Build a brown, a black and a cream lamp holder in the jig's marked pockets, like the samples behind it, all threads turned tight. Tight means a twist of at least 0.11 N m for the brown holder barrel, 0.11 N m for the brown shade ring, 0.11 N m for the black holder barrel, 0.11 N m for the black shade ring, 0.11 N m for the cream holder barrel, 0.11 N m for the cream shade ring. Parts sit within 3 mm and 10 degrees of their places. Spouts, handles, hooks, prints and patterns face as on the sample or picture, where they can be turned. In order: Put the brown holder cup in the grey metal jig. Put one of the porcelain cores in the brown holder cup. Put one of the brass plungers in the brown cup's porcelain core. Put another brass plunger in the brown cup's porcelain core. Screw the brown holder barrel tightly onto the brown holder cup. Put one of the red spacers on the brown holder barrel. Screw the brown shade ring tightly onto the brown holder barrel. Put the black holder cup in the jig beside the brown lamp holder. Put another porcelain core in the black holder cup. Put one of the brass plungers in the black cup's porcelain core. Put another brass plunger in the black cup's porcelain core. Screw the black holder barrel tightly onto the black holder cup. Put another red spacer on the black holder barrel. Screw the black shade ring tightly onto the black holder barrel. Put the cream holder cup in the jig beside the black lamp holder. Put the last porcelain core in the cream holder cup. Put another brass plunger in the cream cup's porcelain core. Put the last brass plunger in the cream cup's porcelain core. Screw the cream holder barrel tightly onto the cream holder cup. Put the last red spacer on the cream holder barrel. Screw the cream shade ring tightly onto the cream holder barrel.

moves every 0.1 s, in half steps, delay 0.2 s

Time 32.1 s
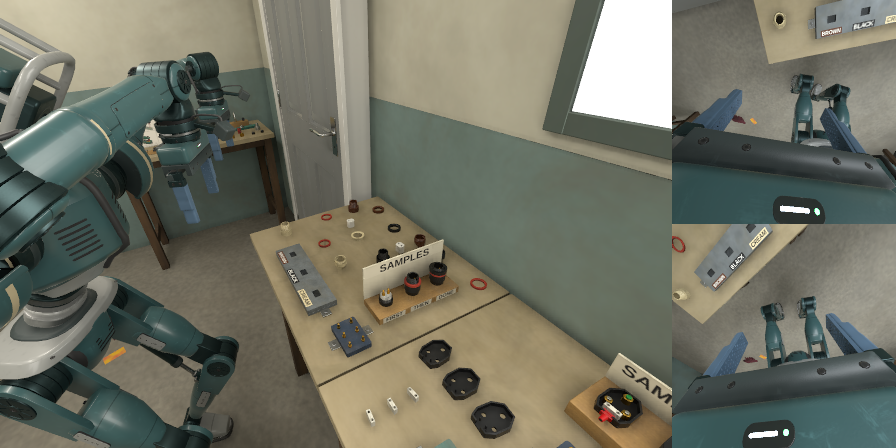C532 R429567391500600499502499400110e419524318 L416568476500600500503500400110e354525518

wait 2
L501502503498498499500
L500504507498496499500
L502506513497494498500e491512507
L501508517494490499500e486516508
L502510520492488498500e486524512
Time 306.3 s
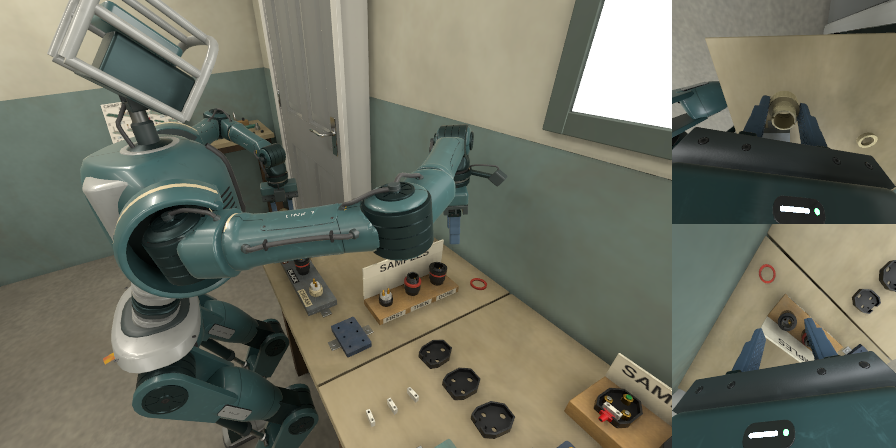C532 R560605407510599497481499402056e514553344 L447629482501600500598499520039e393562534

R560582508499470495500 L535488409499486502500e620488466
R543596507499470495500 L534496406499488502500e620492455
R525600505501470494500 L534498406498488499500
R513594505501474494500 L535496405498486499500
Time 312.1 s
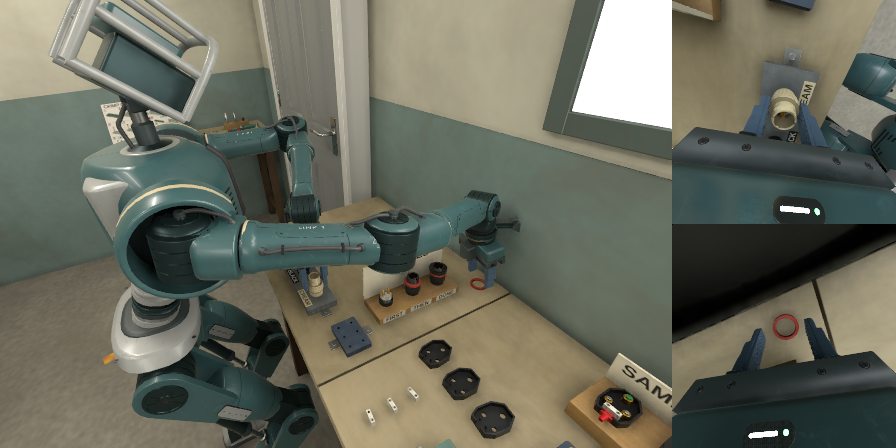C532 R579641409516599504525500403056e514572360 L475636406500600498408499461039e464560478

hold
hold
L500500500
hold
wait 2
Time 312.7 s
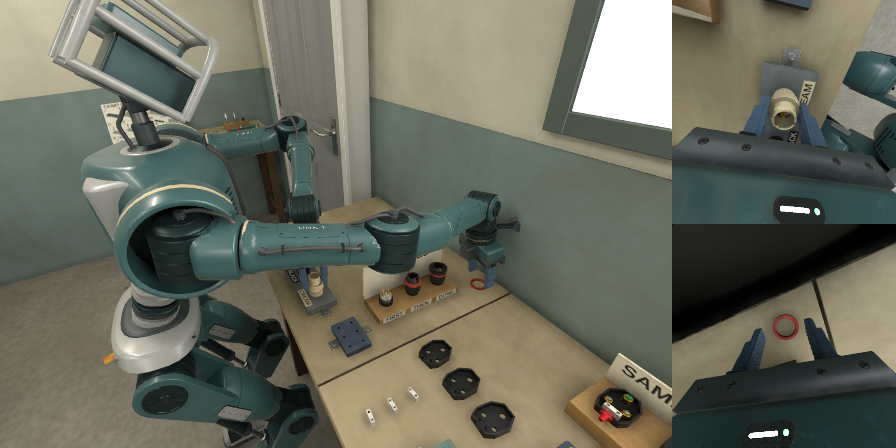C532 R579641409516599504525500403056e514572360 L475636406500600498408499462039e464560478

L500500500500500500510
hold
hold
hold
L500500500500496500500
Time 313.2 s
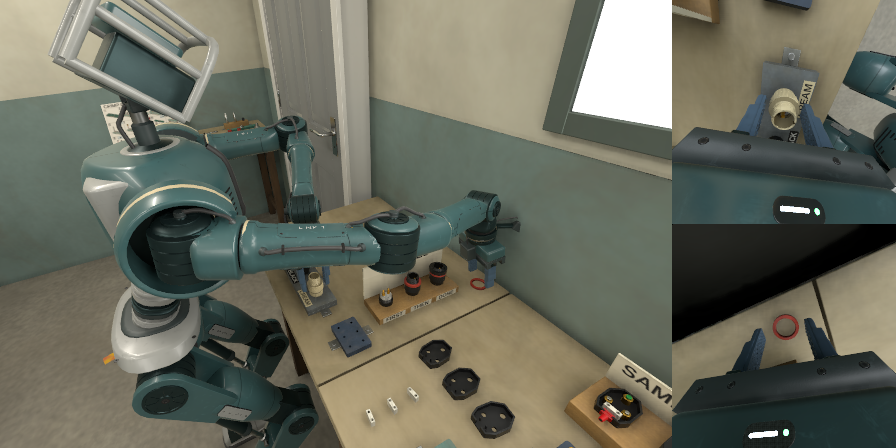C532 R579641409516599504525500403056e514572360 L475636406500600498408499462049e464560478

L500502500500464500500
L500504500500422500500
L500504500500398500500
L500502500499394502500
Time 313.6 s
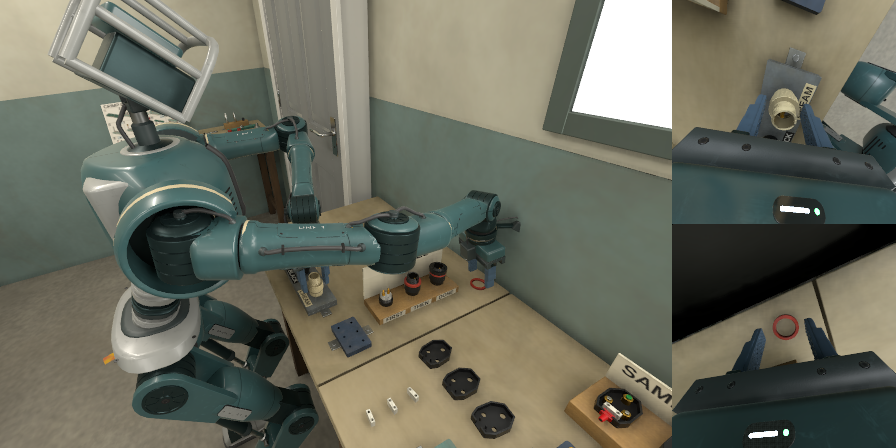C532 R579641409516599504525500403056e514572360 L475636406500600498417499444049e464560478

L500500500499394502500
L500500500500394500500
L500500500500394500500
L498500499500394500500
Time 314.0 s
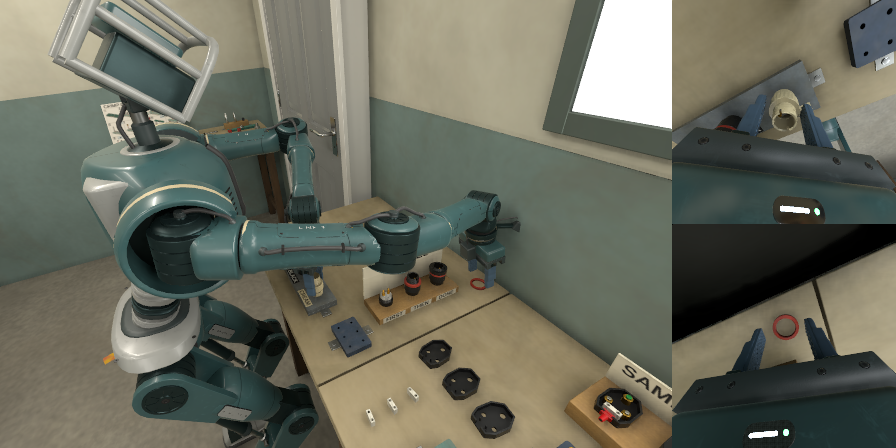C532 R579641409516599504525500403056e514572360 L475636406500600498483498401049e464561478

L500500500500394500500
L500502500499394502500
L500502500499392502500
L500500500500394500500
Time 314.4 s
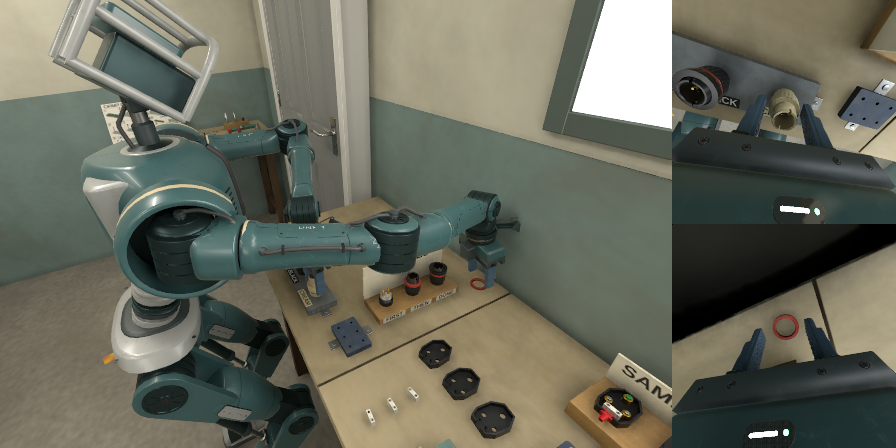C532 R579641409516599504525500403056e514572360 L475636406501600498560498420049e464562478

L500498500500394500500
L500500500500394500500
L500500500499392502500
L500500500499394502500
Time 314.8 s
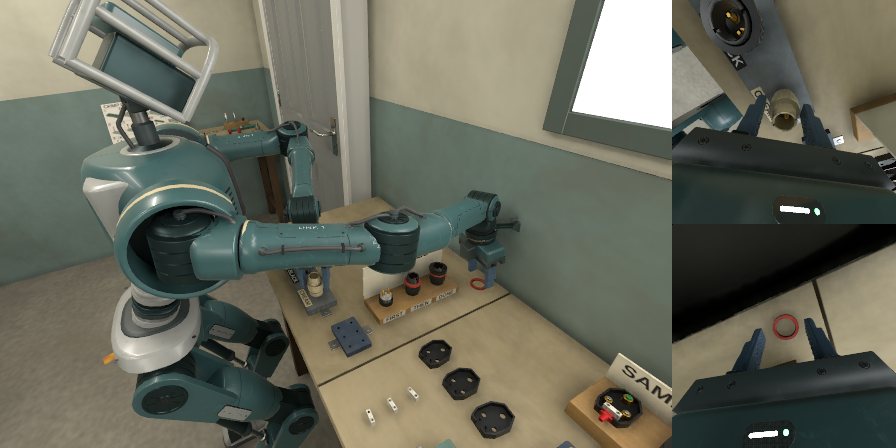C532 R579641409516599504525500403056e514572360 L475636406500600498599499488049e463563478

L500500500500394500500
L500500500502394501500
L500500500502394501500
L500500500500394500500
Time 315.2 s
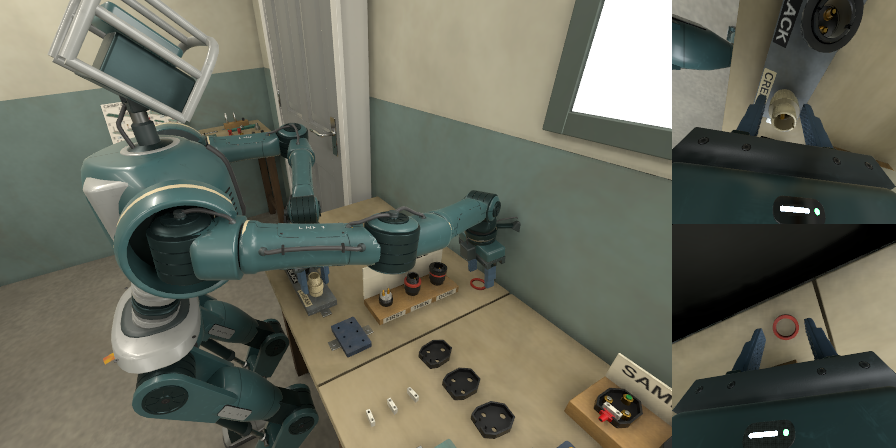C532 R579641409516599504525500403056e514572360 L475636406500600498577501564049e463565479

L500500500500394500500
L500500500500394500500
L501500498500394500500
L500500500499394502500
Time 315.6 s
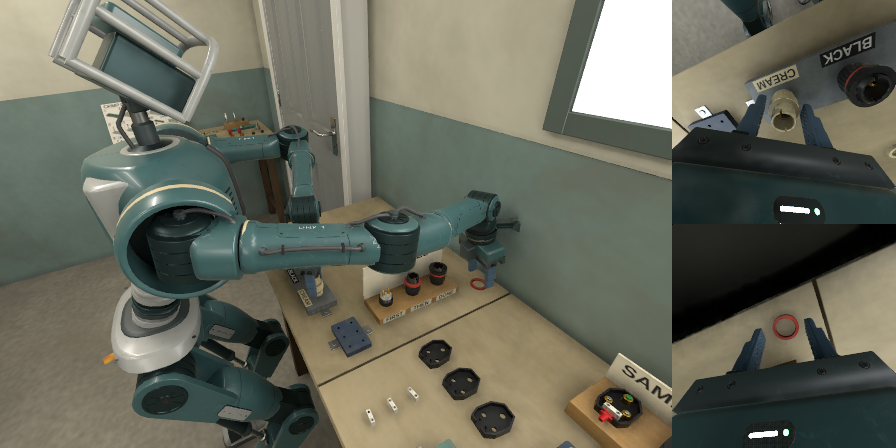C532 R579641409516599504525500403056e514572360 L475636406500600499506501600049e463567479

L500500500499394502500e499504502
L500500500500394500500
L500500500500394500500
L500500500500396500500
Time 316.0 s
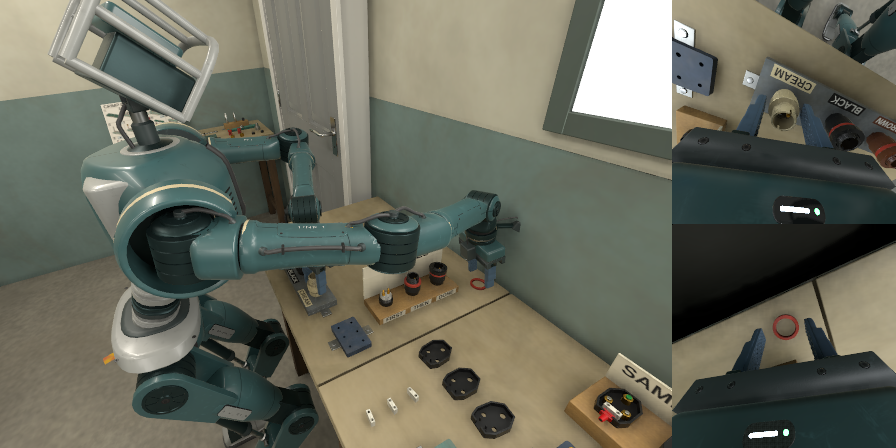C532 R579641409516599504525500403056e514572360 L475636406500600498432501573049e463568480

L500500500500430500500
L498500499500474500500
hold
L500500500500500500486
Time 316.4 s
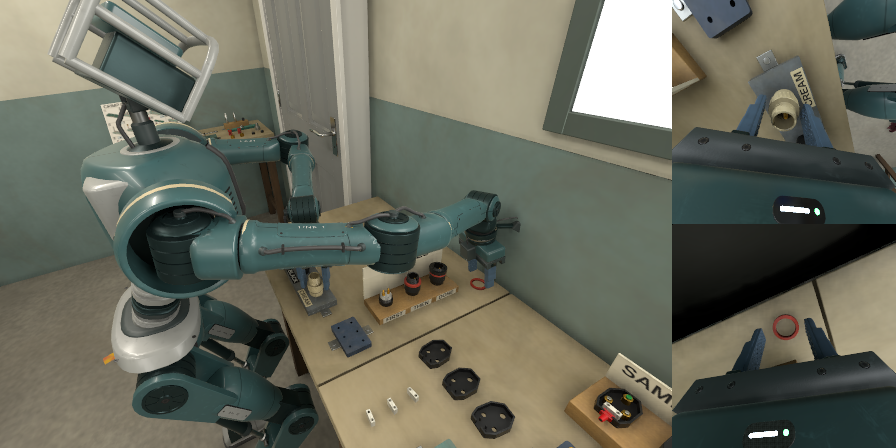C532 R579641409516599504525500403056e514572360 L475636406501600498402501521049e463570480

hold
hold
hold
L500500500500504500500
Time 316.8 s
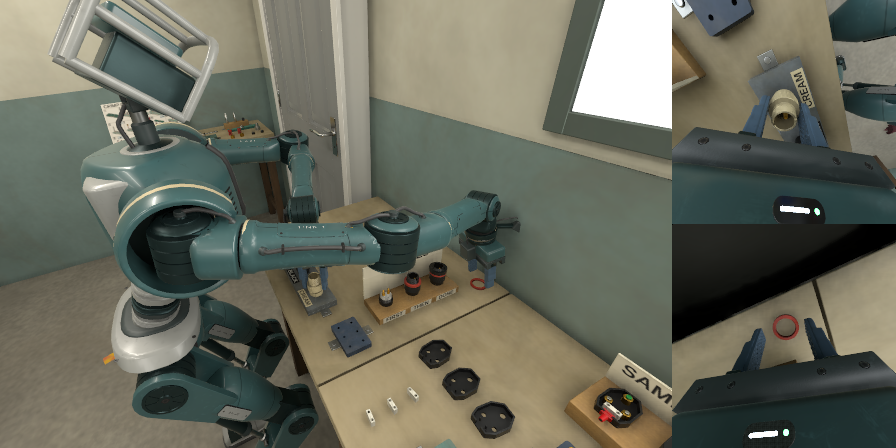C532 R579641409516599504525500403056e514572360 L475636406501600498402501520039e463570480

L500500500500536500500
L500500500500578500500
L500500500500602500500
L500502500500606500500
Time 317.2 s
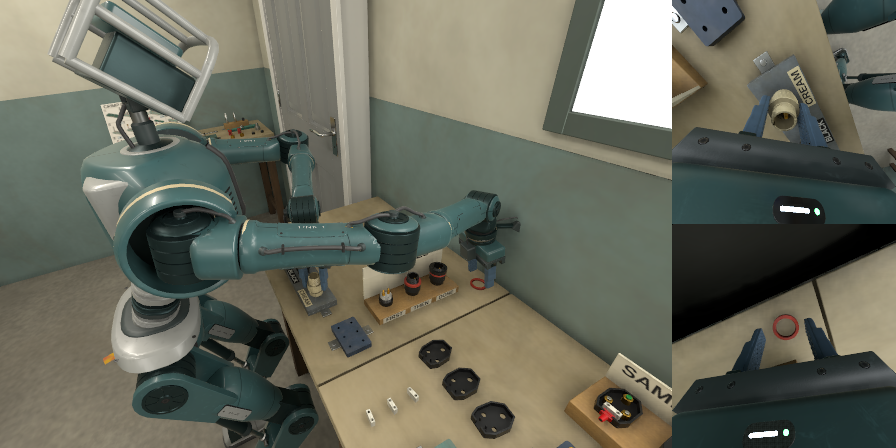C532 R579641409516599504525500403056e514572360 L475636406500600498408501539039e463570480

L500502500501606498500
L500502500501606498500
L500502500498606499500
L500502500498606499500
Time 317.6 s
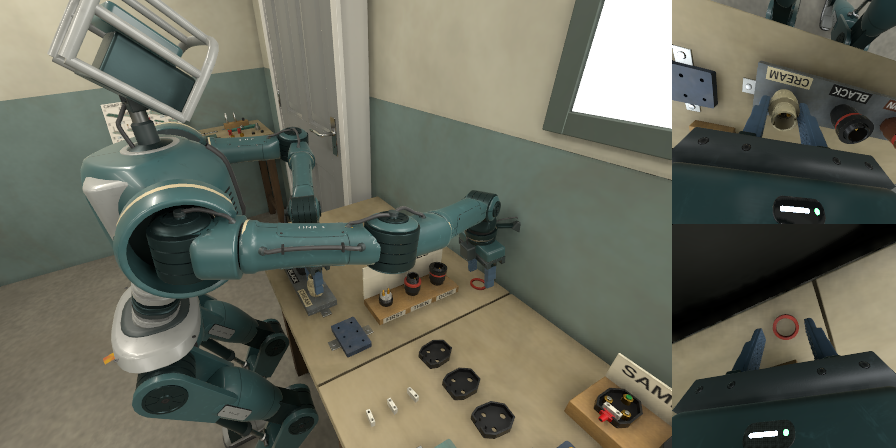C532 R579641409516599504525500403056e514572360 L475636406500600499465501594039e463568479

L501502498498608499500
L501502498501608498500
L500502500500606500500
L500502500498606499500
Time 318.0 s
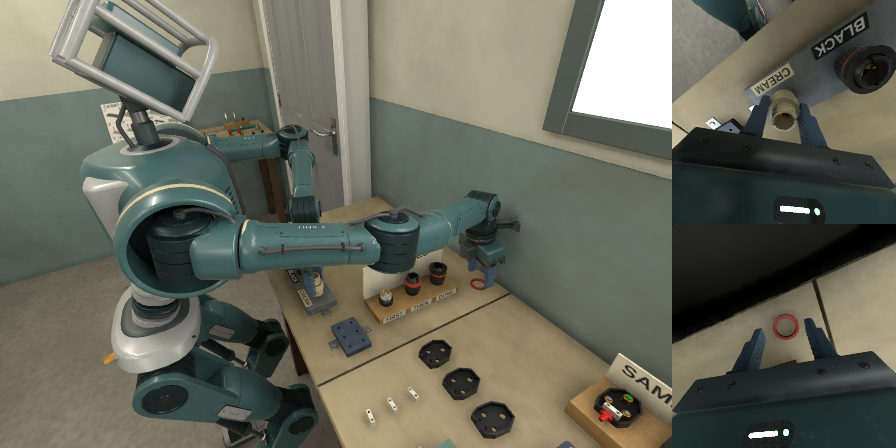C532 R579641409516599504525500403056e514572360 L475636406500600499543501590039e463566479

L500502500498608499500
L500502500500606500500
L500502500500606500500e501488498
L500502500500608500500
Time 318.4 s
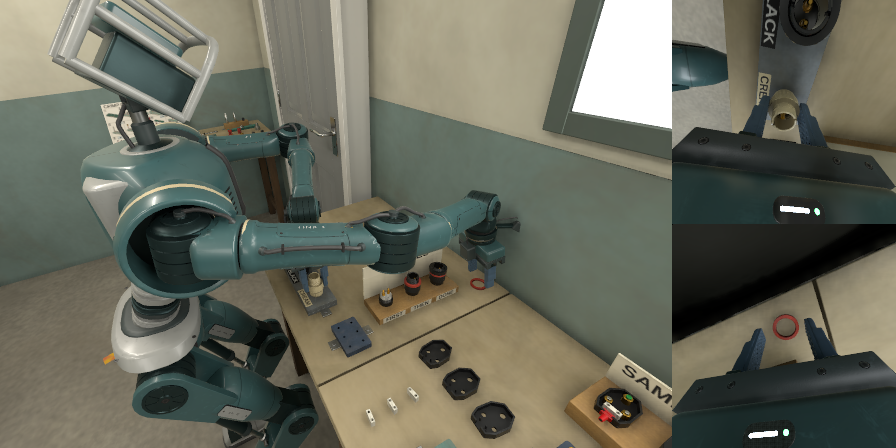C532 R579641409516599504525500403056e514572360 L475636406500600499595500530039e463565479

L500502500500606500500
L500502500500606500500
L500502500500606500500
L500502500500606500500
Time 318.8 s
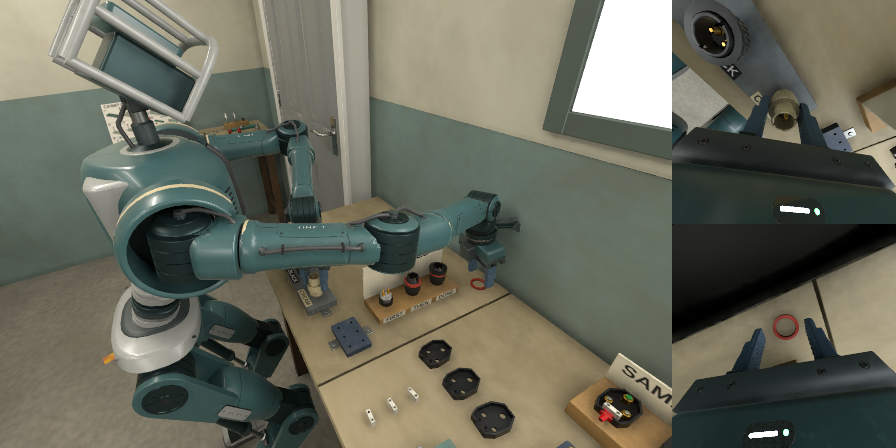C532 R579641409516599504525500403056e514572360 L475637406500600499588499452039e464563478

L500502500500606500500
L500502500500606500500
L500502500500606500500
L500502500500606500500
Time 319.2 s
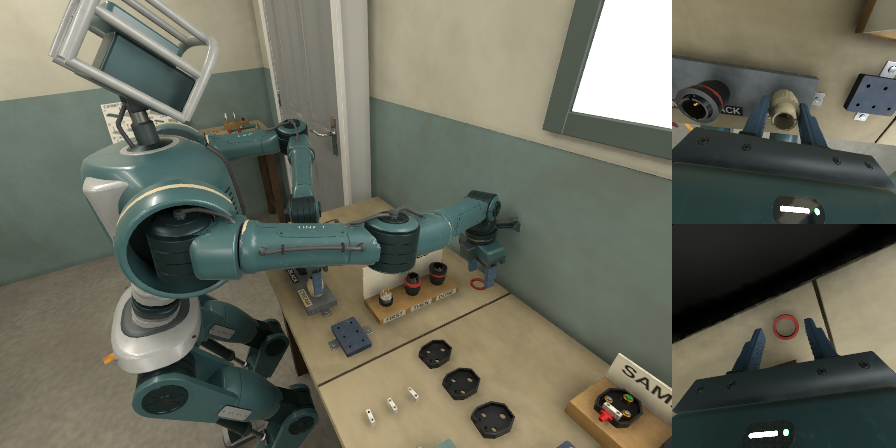C532 R579641409516599504525500403056e514572360 L475637406500600498525498403039e464562478

L500502500500606500500
L500502500500608500500
L500502500500608500500
L500502500500604500500
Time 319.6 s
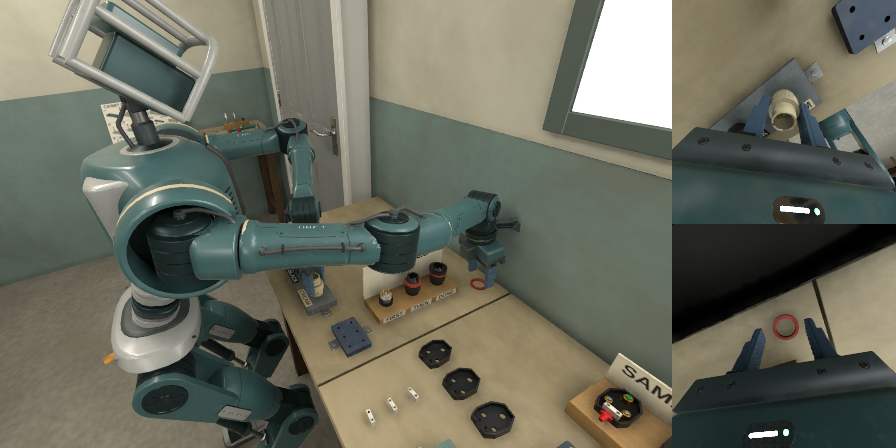C532 R579641409516599504525500403056e514572360 L475637406500600498447499415039e464561478

L500502500500570500500
L500502500500526500500
hold
hold
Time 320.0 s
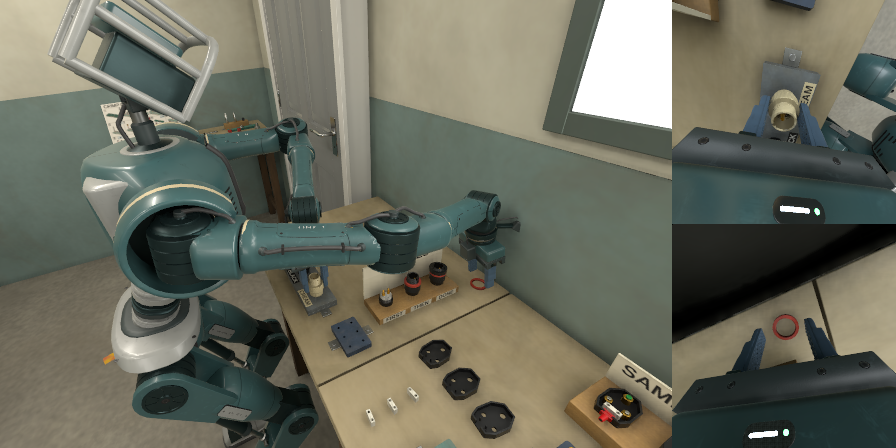C532 R579641409516599504525500403056e514572360 L475637406500600498408499461039e464561478

L500502500500500500510
L500502500500500500509
hold
hold
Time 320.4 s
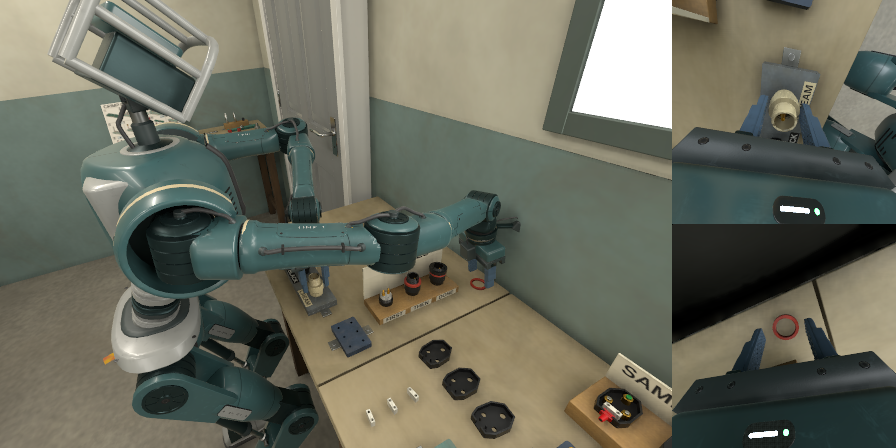C532 R579641409516599504525500403056e514572360 L475637406500600498407499462048e464561478

L500498500500482500500
L500498500500440500500e500496500
L500500500500408500500
L500500500500396500500
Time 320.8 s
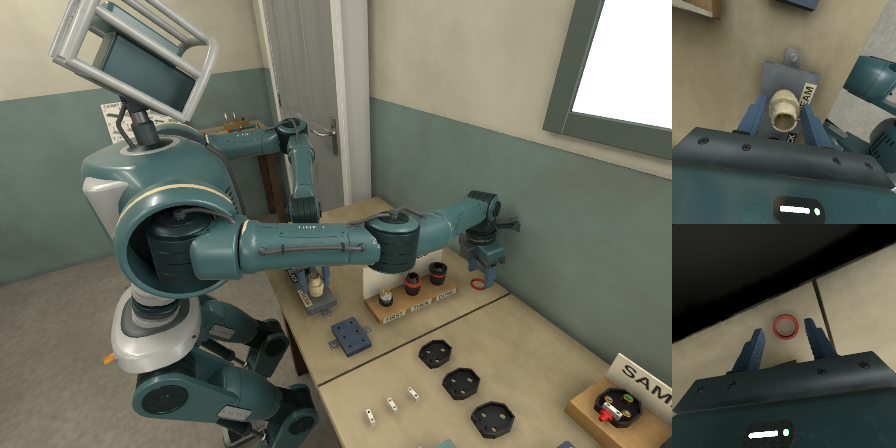C532 R579641409516599504525500403056e514572360 L475637406500600498413499451048e464561478

L500500500500394500500
L500500500500394500500
L500500500500394500500
L500500500500394500500
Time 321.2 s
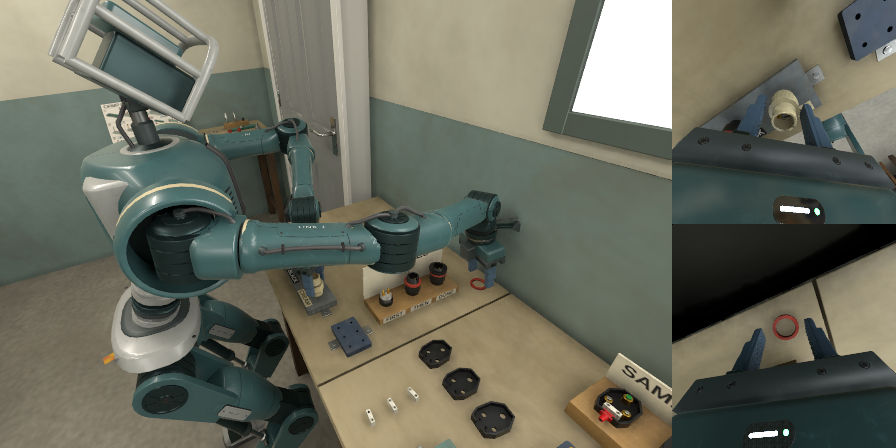C532 R579641409516599504525500403056e514572360 L475637406500600498473499404048e464561478

L500500500500394500500
L500500500499394502500
L499500502499394502500
L499500502502394501500e502498501
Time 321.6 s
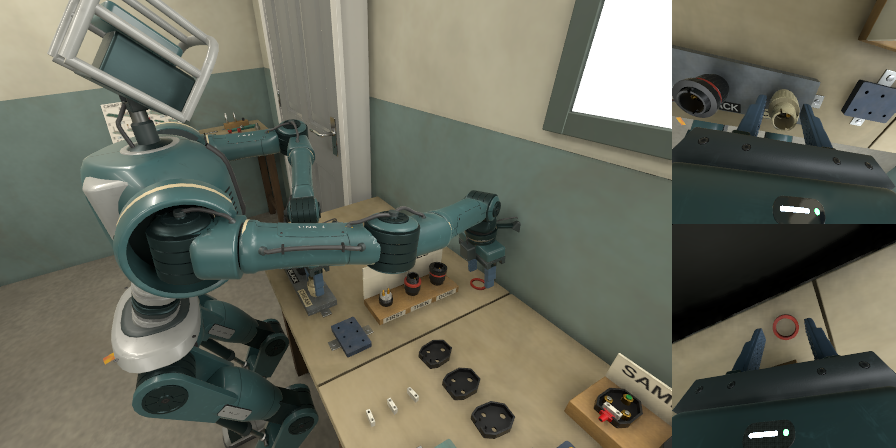C532 R579641409516599504525500403056e514572360 L475637405500600499551499414048e464562478

L500500500502394501500
L501500498500394500500
L500500500500394500500
L500500500500394500500
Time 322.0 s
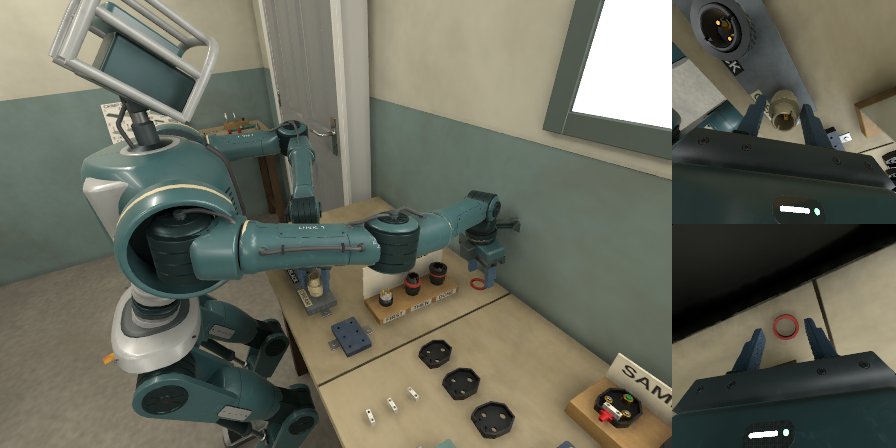C532 R579641409516599504525500403056e514572360 L475637406500600499598500478048e464563478

L500500500500394500500
L500500500500392500500
L500500500500394500500
L500500500500394500500
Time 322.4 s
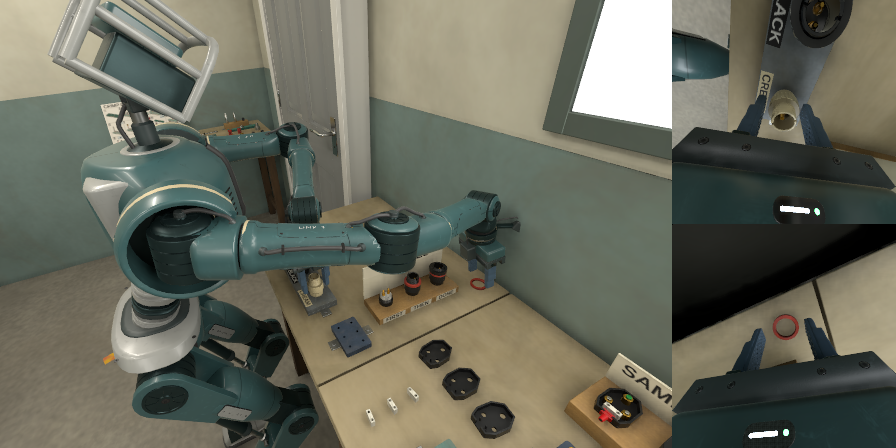C532 R579641409516599504525500403056e514572360 L475637406500600499583501556048e463564478

L500500500500394500500
L500500500500394500500
L500500500499394502500
L498500499499394502500
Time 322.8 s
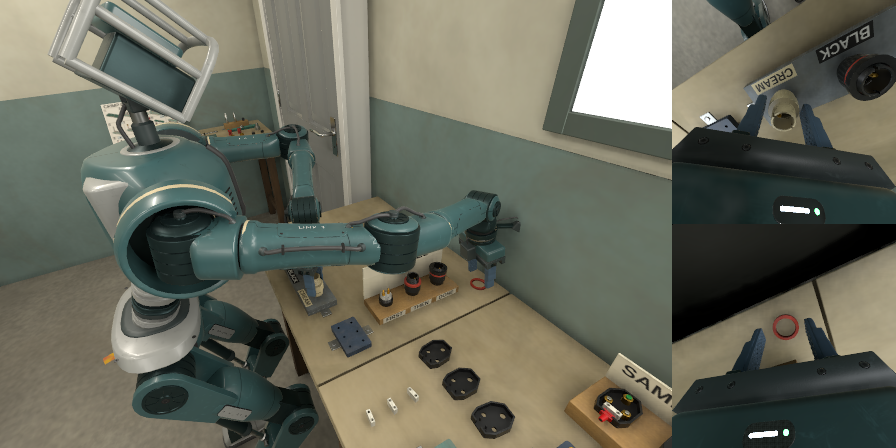C532 R579641409516599504525500403056e514572360 L475637406500600498516502599048e463566479

L500500500502394501500
L500500500502396501500
L501500498500394500500
L500500500500394500500
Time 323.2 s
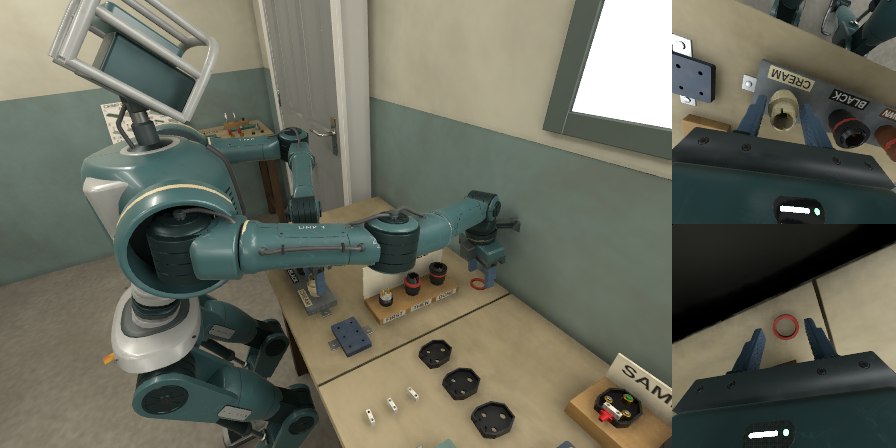C532 R579641409516599504525500403056e514572360 L475637406500600498439501579048e463568479

L500500500500410500500
L500500500500452500500
hold
hold
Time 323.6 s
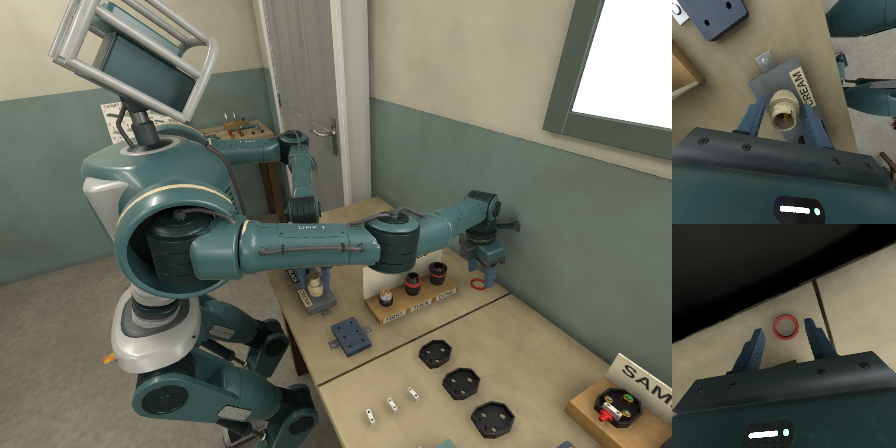C532 R579641409516599504525500403056e514572360 L475637406500600498402501522048e463570480

L500500500500500500486
hold
hold
hold
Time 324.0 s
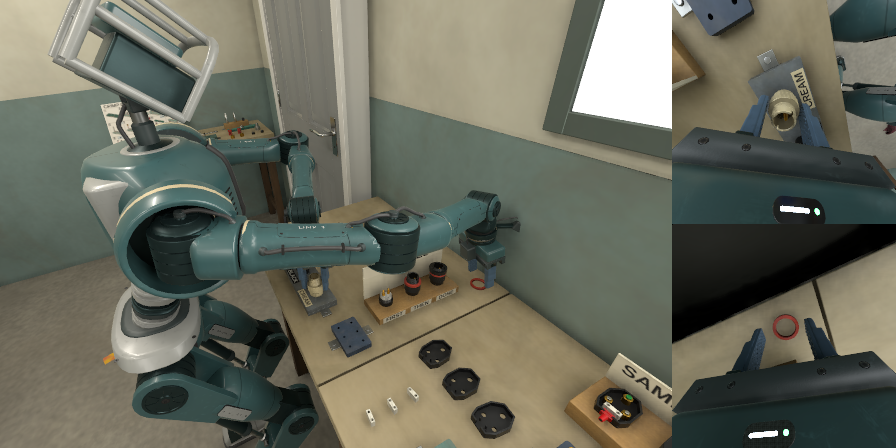C532 R579641409516599504525500403056e514572360 L475637406500600498402501519039e463570480

L500500500500518500500
L500500500500558500500e502488497
L500502500500592500500
L500502500500604500500
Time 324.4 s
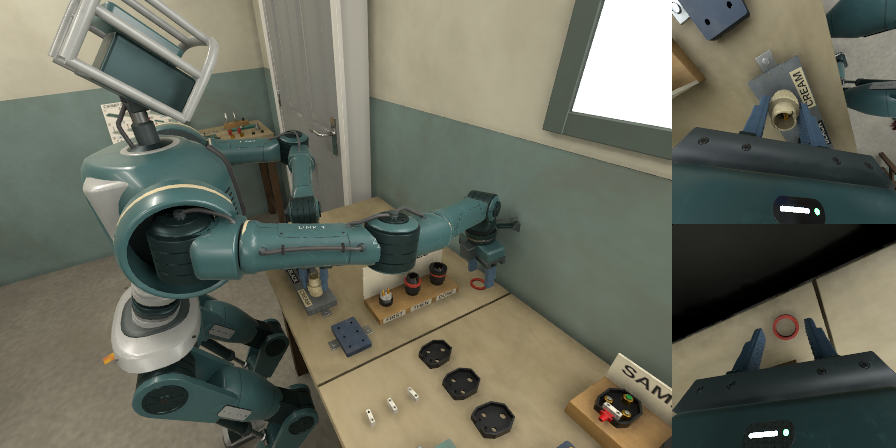C532 R579641409516599504525500403056e514572360 L475637406500600498405501531039e463570480

L500502500500608500500
L500502500500608500500
L500502500498606499500
L500502500498606499500
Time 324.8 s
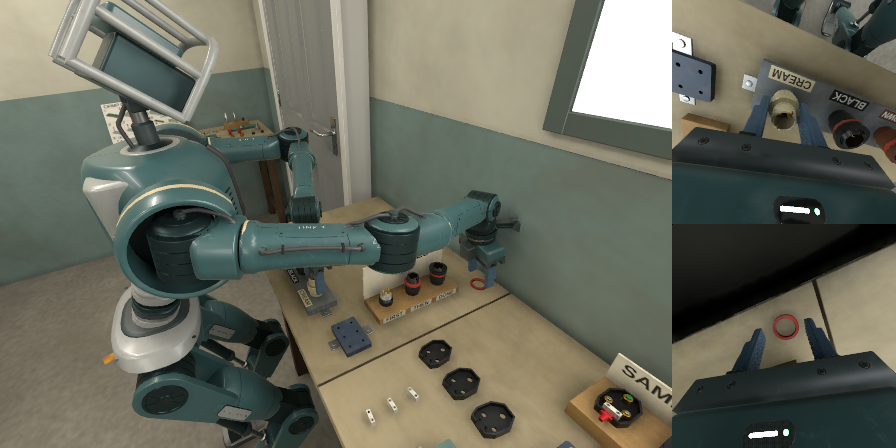C532 R579641409516599504525500403056e514572360 L475637406499600498455501589039e463568479

L500502500501606498500
L500502500501606498500
L500502500498606499500
L500502500498606499500
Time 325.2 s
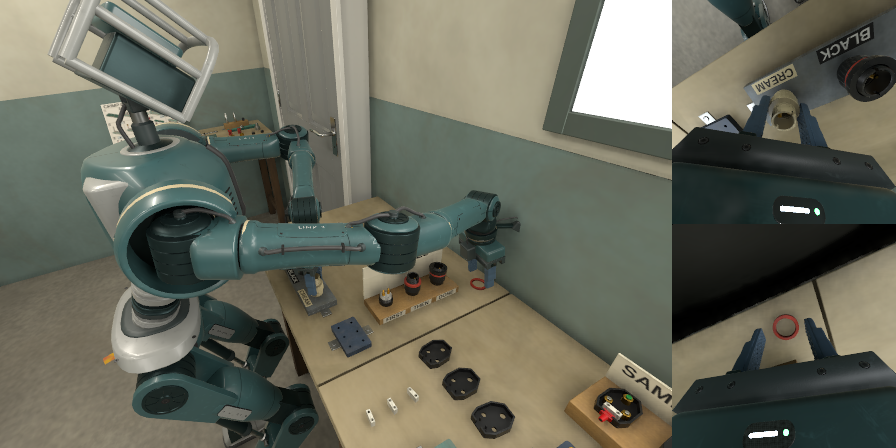C532 R579641409516599504525500403056e514572360 L475637406500600499534501594039e463566479

L500502500500606500500
L500502500500606500500
L500502500500608500500
L500502500498608499500e501488498
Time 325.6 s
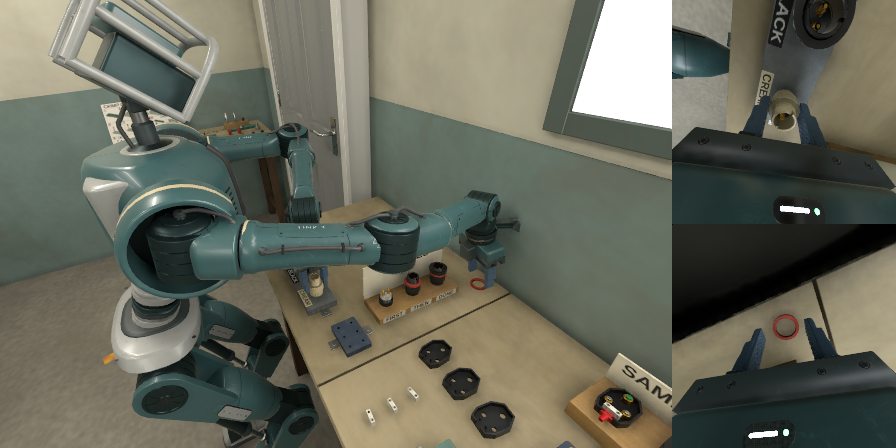C532 R579641409516599504525500403056e514572360 L475637406500600499591501541039e463565478

L500502500500606500500
L500502500500606500500
L500502500500606500500
L500502500500606500500
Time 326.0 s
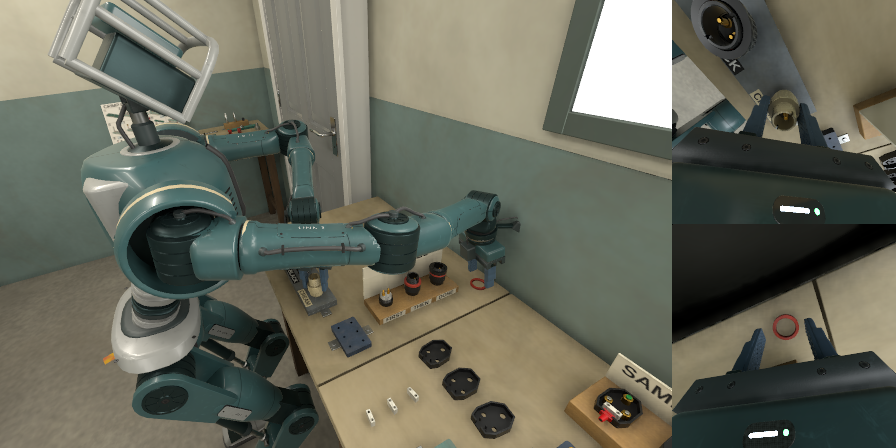C532 R579641409516599504525500403056e514573360 L475637406500600499592500461039e464562478

L500502500500608500500
L500502500500608500500
L500502500500606500500
L500502500500606500500
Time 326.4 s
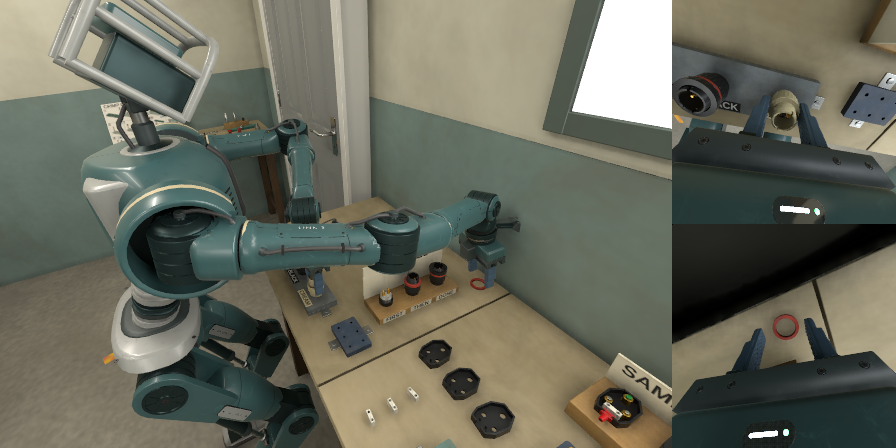C532 R579641409516599504525500403056e514572360 L475637406500600499535499406039e464562478

L500502500500606500500
L500502500500606500500
L500502500500606500500
L500502500500608500500
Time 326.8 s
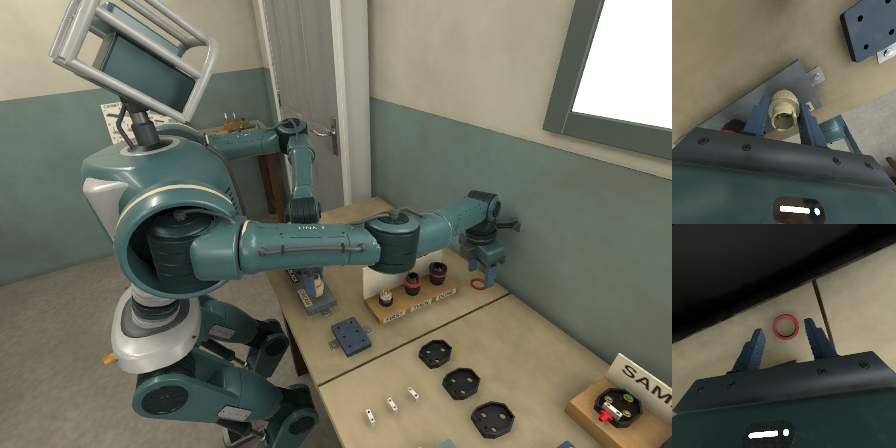C532 R579641409516599504525500403056e514572360 L475637406501600499457499410039e464561478

L500502500500590500500
L500502500500548500500
L500502500500514500500
hold
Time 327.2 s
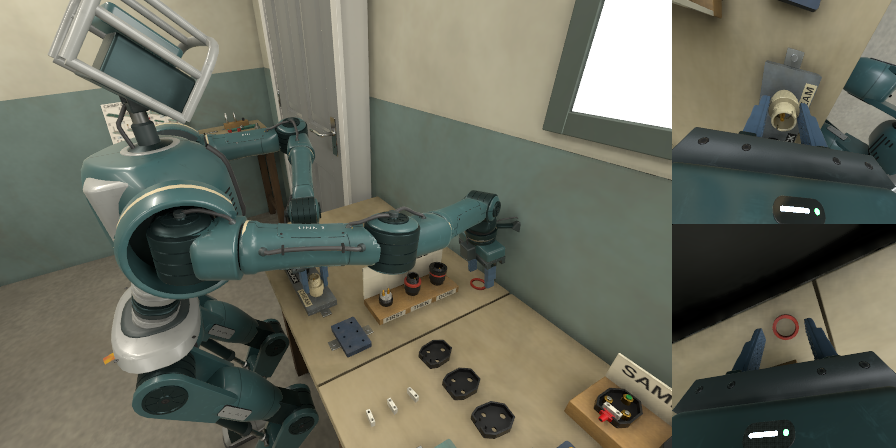C532 R579641409516599504525500403056e514573360 L475637406500600498409500459039e464561478

hold
L500502500500500500510
L500502500500500500509
hold
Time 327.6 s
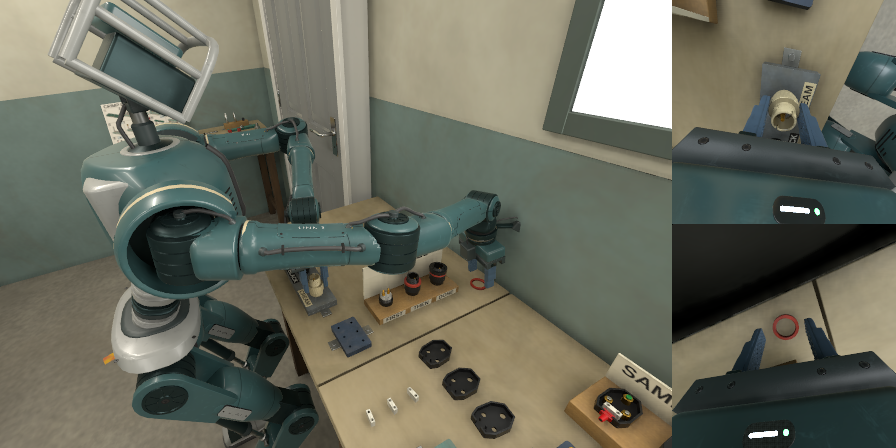C532 R579641409516599504525500403056e514573360 L475637406500600498408500462039e464561477

hold
L500500500500482500500
L500500500499442502500e500496500
L500500500499410502500
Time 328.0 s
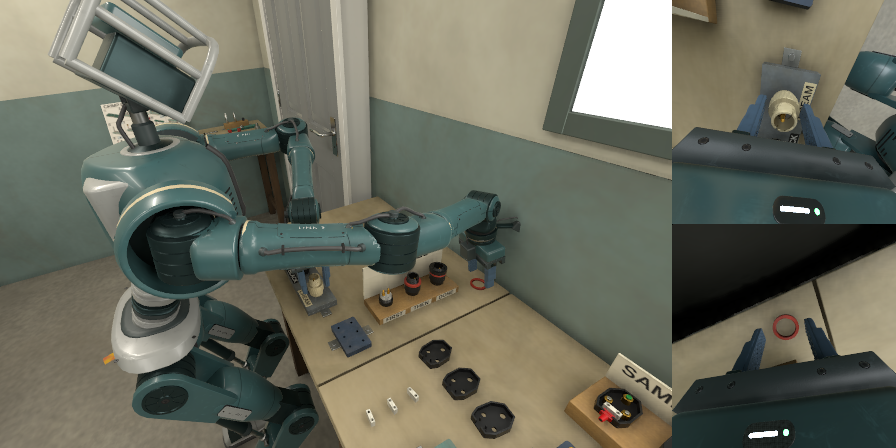C532 R579641409516599504525500403056e514573360 L475637406500600498408500460048e464561477

L500500500500398500500
L500500500500396500500
L500498500500396500500
L500500500500396500500
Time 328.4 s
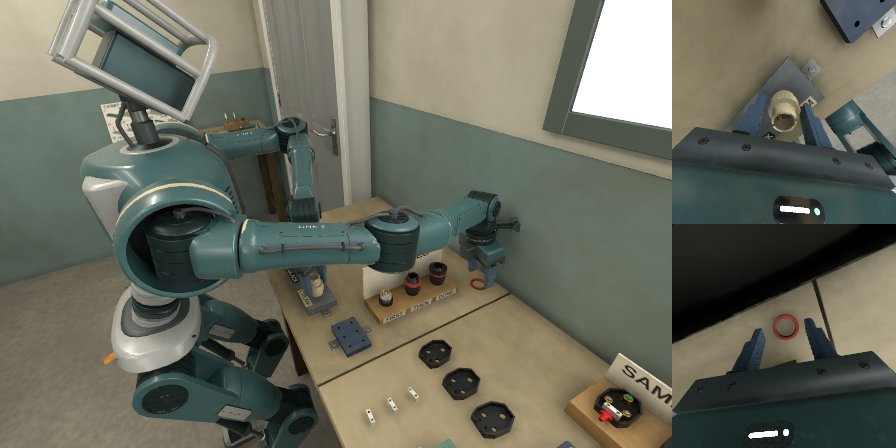C532 R579641409516599504525500403056e514572360 L475637406500600498453498412048e464561477

L500500500500394500500
L500500500500396500500
L500500500500398500500
L500500500500396500500
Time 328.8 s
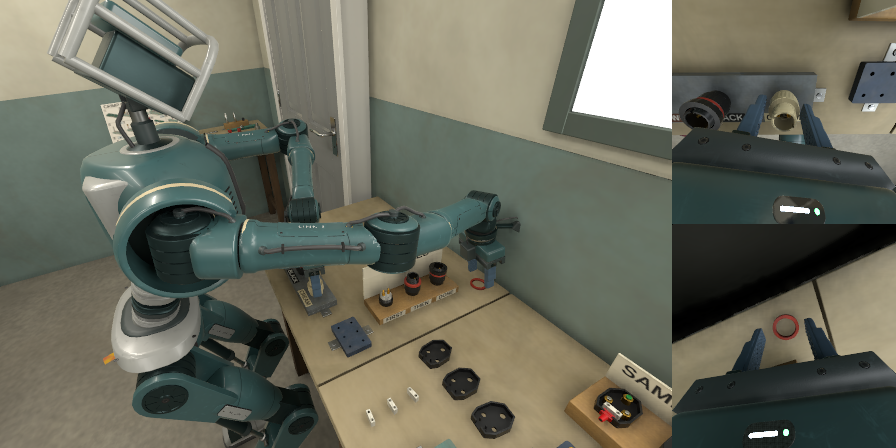C532 R579641409516599504525500403056e514572360 L475637406501600499530498405048e464562478

L500500500500396500500
L500500500498394499500
L500500500498396499500
L500500500500396500500
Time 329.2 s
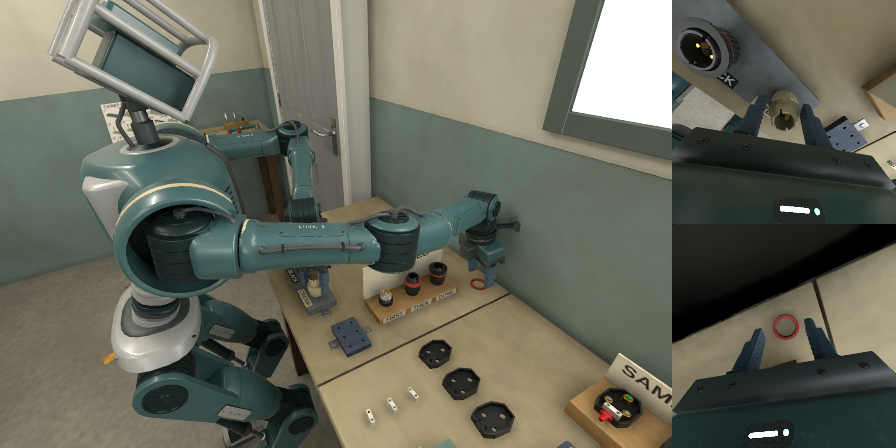C532 R579641409516599504525500403056e514572360 L475637406501600499589499454048e464563478

L500500500500396500500
L500500500500396500500
L500500500499396502500
L500500500499396502500
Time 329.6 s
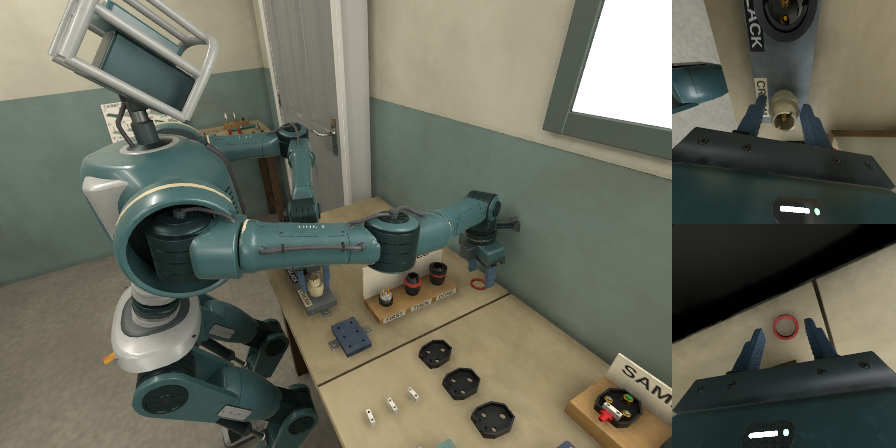C532 R579641409516599504525500403056e514572360 L475637406501600499595499532048e463565478

L500500500500396500500
L500500500500396500500
L500500500500396500500
L500500500500396500500e500504500
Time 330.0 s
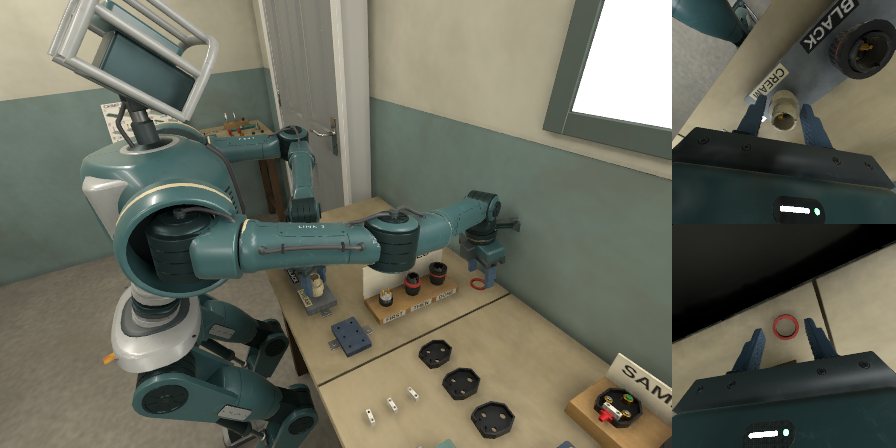C532 R579641409516599504525500403056e514572360 L475637406500600499544501590048e463567479

L500500500500396500500
L500500500500396500500
L500500500500396500500
L500500500500398500500
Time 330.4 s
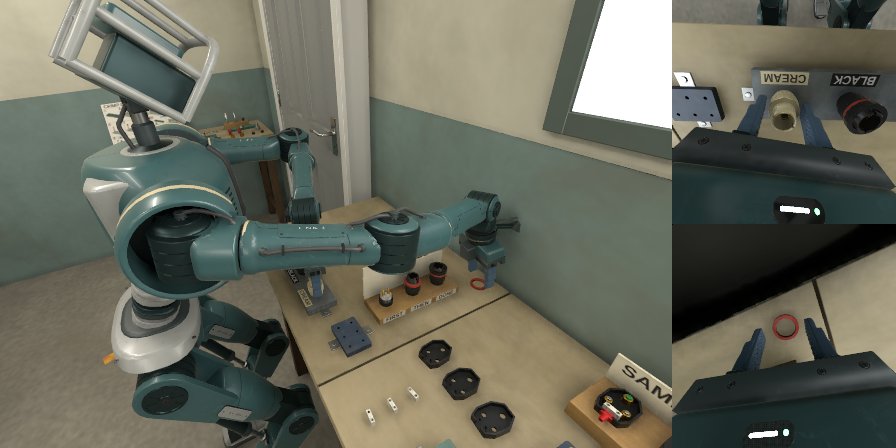C532 R579641409516599504525500403056e514573360 L475637406500600499466501594048e463568479

L500500500499398502500
L498500499499412502500
L500500500500454500500
hold
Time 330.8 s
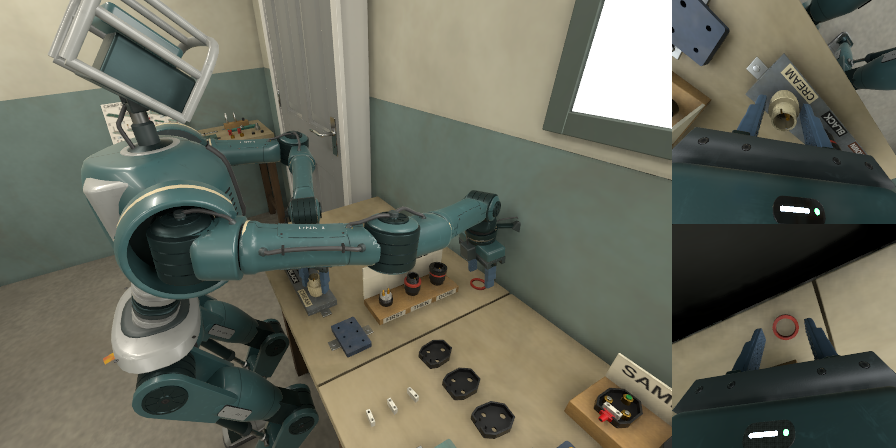C532 R579641409516599504525500403056e514572360 L475637406500600498410500544048e463571480

L500500500500498500500
L500500500500500500486
hold
hold
